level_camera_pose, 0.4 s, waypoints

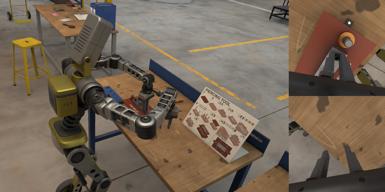R 200 840 1094, 0 100 0, 100 0 6, 35. L 99 906 1361, 1 100 -1, -63 0 -78, 12. Base. Camera 1032, 5 51 86, 99 -10 0
R550710523500600500600500506035 L525726590501600499437500422012 B500500500

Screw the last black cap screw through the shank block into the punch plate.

L525726590500600499400500503000
